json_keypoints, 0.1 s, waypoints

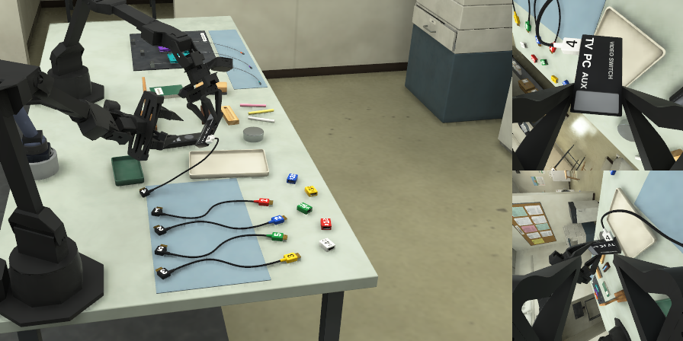R 338 -151 167, 73 58 -36, -32 -18 -93, 38. L 442 -19 118, 32 -44 -84, -35 77 -53, 51. Camera 245 -1494 827, 18 85 -50, 98 -20 2
{"right": {"points": [250.6, -220.3, 210.5, 347.5, -145.6, 193.9, 328.7, -156.0, 139.7]}, "left": {"points": [404.2, 33.5, 219.0, 429.6, 8.3, 99.0, 454.4, -46.8, 137.1]}}

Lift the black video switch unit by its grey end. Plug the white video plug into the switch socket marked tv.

{"right": {"points": [250.0, -220.6, 210.8, 346.9, -145.8, 194.1, 328.1, -156.2, 139.9]}, "left": {"points": [422.3, 38.6, 201.7, 424.2, -3.1, 85.0, 465.9, -38.2, 114.7]}}
